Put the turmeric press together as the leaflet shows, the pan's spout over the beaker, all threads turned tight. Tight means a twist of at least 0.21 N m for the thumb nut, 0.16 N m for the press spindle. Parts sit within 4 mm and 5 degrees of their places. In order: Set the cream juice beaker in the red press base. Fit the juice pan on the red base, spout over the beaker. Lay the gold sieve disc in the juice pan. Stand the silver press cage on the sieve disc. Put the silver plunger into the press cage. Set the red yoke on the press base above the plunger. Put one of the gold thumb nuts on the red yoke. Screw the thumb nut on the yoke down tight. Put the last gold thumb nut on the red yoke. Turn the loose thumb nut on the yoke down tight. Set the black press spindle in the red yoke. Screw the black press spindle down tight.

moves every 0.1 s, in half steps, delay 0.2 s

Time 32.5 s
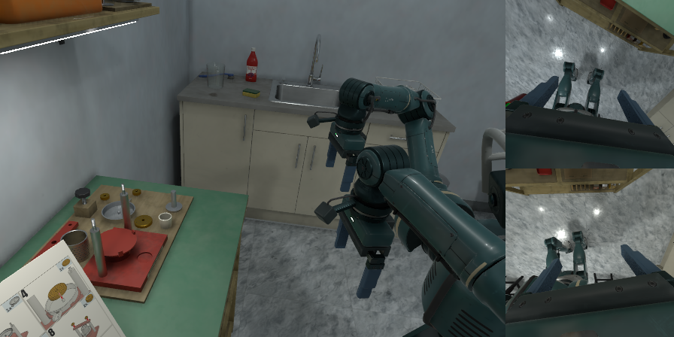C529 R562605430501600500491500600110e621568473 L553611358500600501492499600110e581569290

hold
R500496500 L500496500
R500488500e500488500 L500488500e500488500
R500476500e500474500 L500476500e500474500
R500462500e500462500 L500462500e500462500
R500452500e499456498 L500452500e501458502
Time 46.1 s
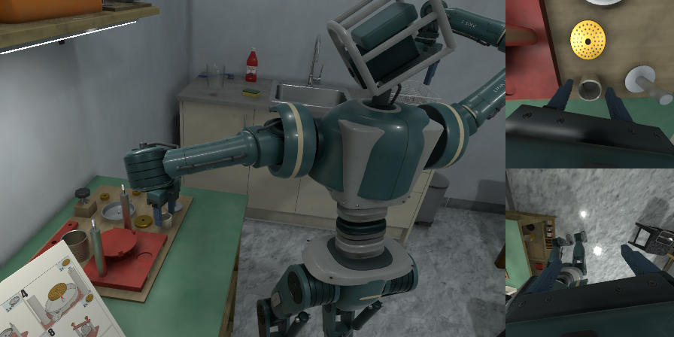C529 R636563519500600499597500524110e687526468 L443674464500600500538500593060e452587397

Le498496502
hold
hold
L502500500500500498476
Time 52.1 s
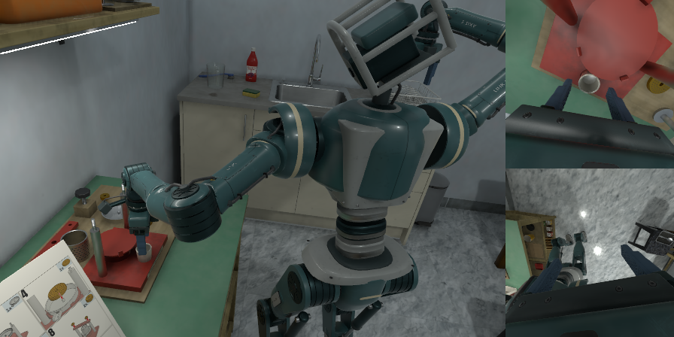C529 R636563519500600499597500524110e687526468 L437662424500600501480499598068e480589365

L495462588500428500500e437506551
L490474600500430500500
L478486604500432500500
L464496601500434500500
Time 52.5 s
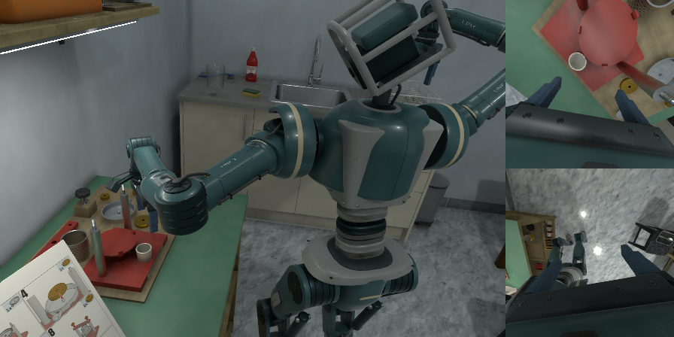C529 R636563519500600499597500524110e687526468 L438651434500600500447500584100e472589371

L449504593502434500500e435494589
L437512585502436500500e445494587
L423520571502436502500
L417530559500436502500
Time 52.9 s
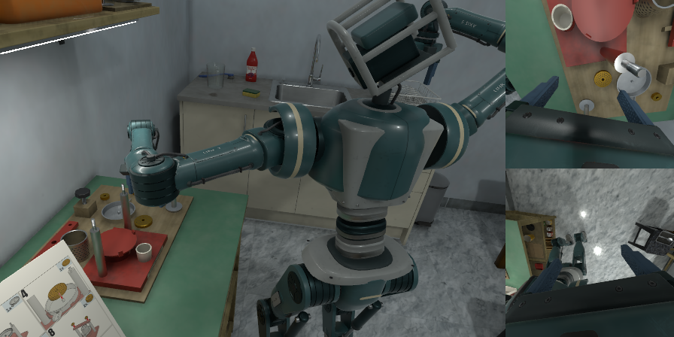C529 R636563519500600499597500524110e687526468 L431649458501600500410501544109e457587389

L413544545500434502500
L415554535502434502500
L428560523502434502500
L444562515500440502500
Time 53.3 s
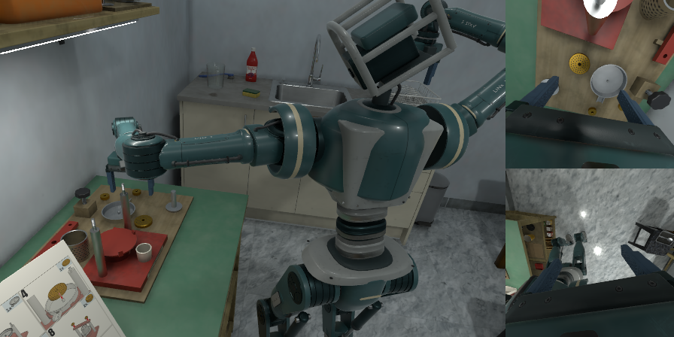C529 R636562519500600499597500524110e687526468 L414655471501600500400501498109e448584407

L464550505500456502500
L482534500502472502500
L494516496502486502500
L498506498
